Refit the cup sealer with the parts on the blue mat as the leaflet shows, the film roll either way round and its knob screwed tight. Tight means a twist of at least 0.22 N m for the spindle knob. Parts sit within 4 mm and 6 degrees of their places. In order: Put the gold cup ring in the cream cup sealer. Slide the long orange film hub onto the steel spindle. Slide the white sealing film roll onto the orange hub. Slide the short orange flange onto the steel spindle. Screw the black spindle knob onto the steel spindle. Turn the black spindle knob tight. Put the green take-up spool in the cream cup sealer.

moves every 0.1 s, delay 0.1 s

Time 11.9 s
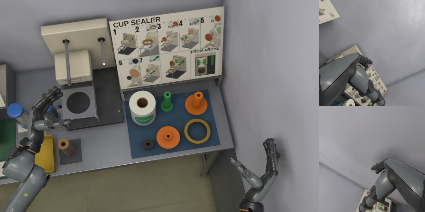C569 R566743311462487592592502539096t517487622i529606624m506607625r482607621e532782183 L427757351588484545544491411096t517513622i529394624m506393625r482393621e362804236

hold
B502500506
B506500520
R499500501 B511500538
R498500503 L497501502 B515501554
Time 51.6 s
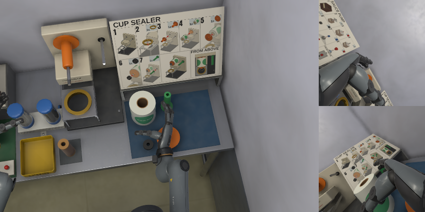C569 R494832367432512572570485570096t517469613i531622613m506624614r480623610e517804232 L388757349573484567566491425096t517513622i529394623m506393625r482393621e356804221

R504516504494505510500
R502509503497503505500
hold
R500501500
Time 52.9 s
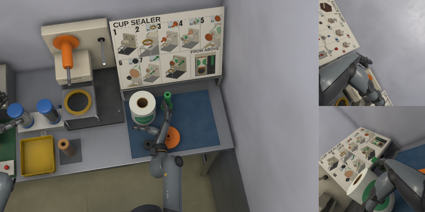C569 R491839375435509576576500565096t517469613i531622613m506624614r480623610e511809239 L388757349573484567566491425096t517513622i529394623m506393625r482393621e356804221

R487502516
R491501511
R495500507
R497500504
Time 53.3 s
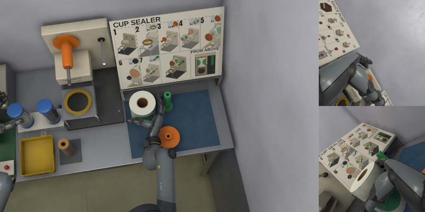C569 R485840381435509576576500565096t517469613i531622613m506624614r480623610e508811245 L388757349573484567566491425096t517513622i529394623m506393625r482393621e356804221

hold
hold
hold
Rt500505503i499495504m500495504r501495504
Rt500506504
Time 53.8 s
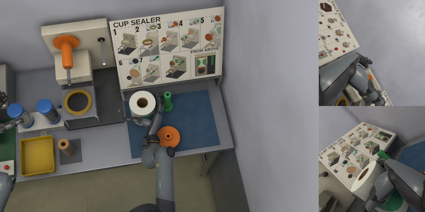C569 R484840382435509576576500565096t517470613i531622613m506624614r480623611e507812246 L388757349573484567566491425096t517513622i529394623m506393625r482393621e356804221

Rt500505503i499494504m500494504r501494504
Ri499493504m500494504r501494504
Rt500501500m500494503r501495503
Rt500499500i500501500m500495503r501495503
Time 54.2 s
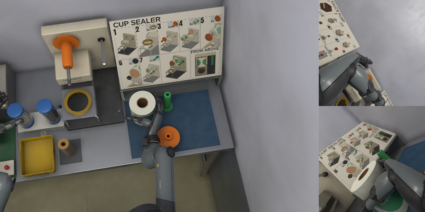C569 R484840382435509576576500565096t517475616i530614619m506616620r481615616e507812246 L388757349573484567566491425096t517513622i529394623m506393625r482393621e356804221

Rt500495497i500501499m500495503r501495503
Ri500501499m500496503r500495503
Rm500495502r500495502
Rm500494502r501495501
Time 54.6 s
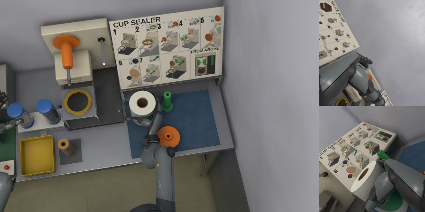C569 R484840382435509576576500565096t517471614i530615618m506610624r482609620e507812246 L388757349573484567566491425096t517513622i529394623m506393625r482393621e356804221

Rm500495501r500499500
Rt500505503i500498501m500499500r500499501
Rt499519509i499489504m500494501r500499501
Rt499534512i499481506m500489501r500496501
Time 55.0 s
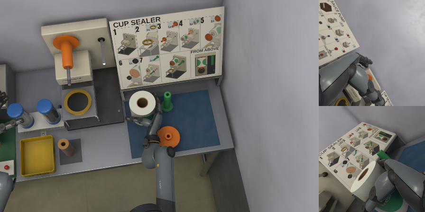C569 R484840383435509576576500565096t517474616i530614619m506607624r482607621e507812246 L388757349573484567566491425096t517513622i529394623m506393625r482393621e356804221

R500500499500500501500t500537509i499480505m500487501r500494502
Rt500532507i499481505m500480500r500492502
R499499500t502539503i498473508m500477500r501491502
R499496500i498474507
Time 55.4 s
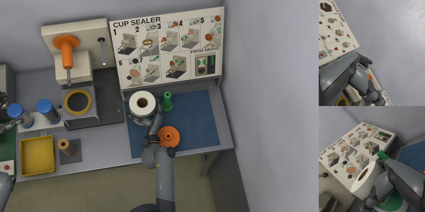C569 R485840382435508576576500565096t516485621i529608621m506606624r482606621e507812246 L388757349573484567566491425096t517513622i529394623m506393625r482393621e356804221

R497491499501499499500i498472507
R494484497503496497500
R489477495506492493500
R484474492510487490500t505535502i498473506r500492502
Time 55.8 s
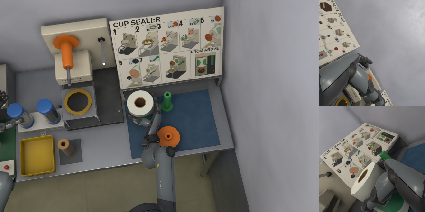C569 R483836382433508574574496568096t514489621i529609622m506603625r482605621e508811246 L388757350573484567566490425096t517513622i529394623m506393625r482393621e356804221

R480474489513483487500
R478476488515481485500
R477477488516480483500
R476478487516480483500
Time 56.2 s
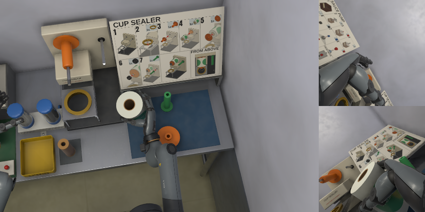C569 R474827377418511557551469580096t517488622i530610621m506604625r482605621e516810246 L388757350573484567566491425096t517513622i529394623m506393625r482393621e356804221

R476478486516480484500
R476478486516480484500
R476478486516479483500t502535502i498472506r500492502
R476478486516479483500
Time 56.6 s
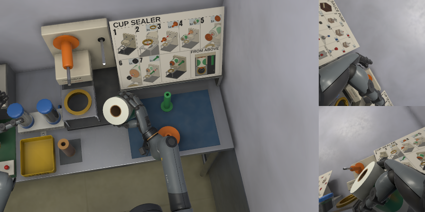C569 R463819371408521534516441579096t517488622i530610621m506604625r482604622e523808251 L388757350573484567566491425096t517513622i529394623m506393625r482393621e356804221

R476478487517480484500e522490525
R476477487517480484500
R476478488517480483500t500534502i498474506r500493501
R474478488517481484500
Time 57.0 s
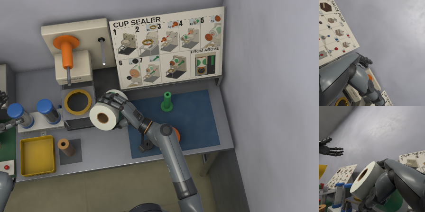C569 R453811364409538513477425562096t518488622i529609621m506604625r482604622e533804261 L388757350573484567566491425096t517513622i529394623m506393625r482393621e356804221

R473477489517481484500
R473477490517481483500t499534502i498474506r500492502
R473477492518481483500e511480544
R472477493518482483500t498534502i499474506m500479500r500492502e507478546
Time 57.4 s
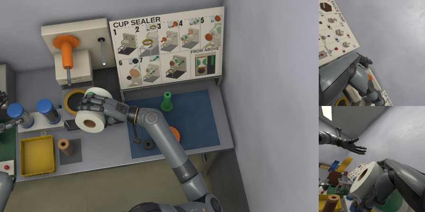C569 R441804360419558499444423531096t518488622i529609621m506604625r482604622e539798277 L388757350573484567566491425096t517513622i529394623m506393625r482393621e356804221

R472478495517483484500i499474506r500493501e501477546
R473479498516485485500t497533502i499474506r500493501e495478545
R477482505514488488500i499474506r500493501e490481540
R483486512510492492500i499474506r500492502e487486533
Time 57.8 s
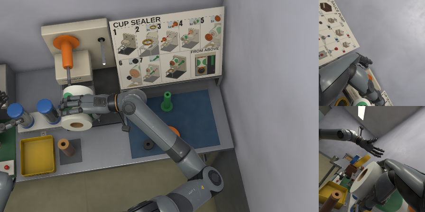C569 R429796358435576497424435497096t518488622i529609621m506604625r482604622e539788297 L388757350573484567566491426096t517513622i529394623m506393625r482393621e356804221

R489490519506496495500t497533502i499474506r500492502e485491526
R494494525i499474506m500478500r500492502e484495521
R496495527502500500500i499474506r500492502e484497517
R497496525t497533502i499474506r500492502e485498514
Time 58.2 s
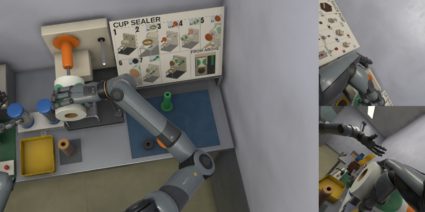C569 R424794367441580498420441489096t518488622i529609621m506604625r482604622e532784309 L388757350573484567566491426096t517513622i529394623m506393625r482393621e356804221

R498496519i499474507r500492502e488498511
R499496512t496532502i499474507r500493502e493498507
R500496506i499473507r500493501e497498504
Ri499471507m500479500r500493501e499499502
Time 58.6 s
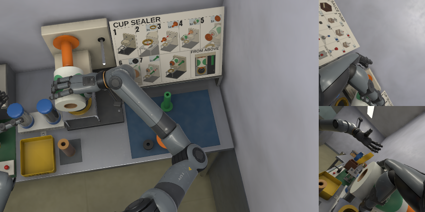C569 R423794375440580498420441488096t517488622i530612621m506604625r482605622e527784314 L388757350573484567566490425096t517513622i529394623m506393625r482393621e356804221

Ri499471507r500493501
Ri499472507r500492502
Ri499473507m500478500r500492502
Ri499473507r500492502
R501497499502500500500i499472507r500492502
R501496498t497531502i499471507r500493502
Ri499471507r500492502
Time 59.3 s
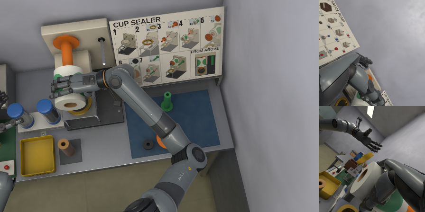C569 R423794375440580499420441488096t517488622i530612621m506604625r482605622e526784314 L388757350573484567566491425096t517513622i529394623m506393625r482393621e356804221

Ri499472507r500492501
Ri499473507r500492501
Ri499472507r500492501
Ri499472507r500492502
R501497501i499471507r500492502
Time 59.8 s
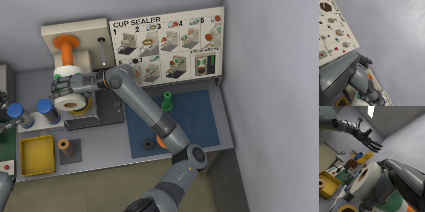C569 R423794375440580499420441488096t517488622i530612621m506604625r482604622e526784314 L388757350573484567566491425096t517513622i529394623m506393625r482393621e356804221

R501497502i499471507r500492502
R501497503i499472507r500492502
R500498504500499500500t497530502i499473507r500492502
R500498505i499472507r500492502
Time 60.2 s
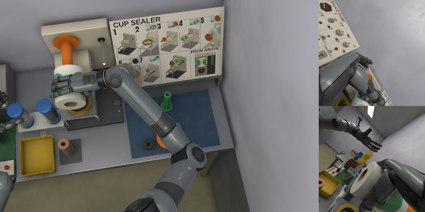C569 R423794376441580499420441488096t517488622i530610621m506604625r482605622e526783315 L388757350573484567566491425096t517513622i529394623m506393625r482393621e356804221

R500497505i499471507r500492502
R500497504i499471507r500492501
R500497504501499501500t496530502i499472507r500492501
R501497504i499472507r500492502
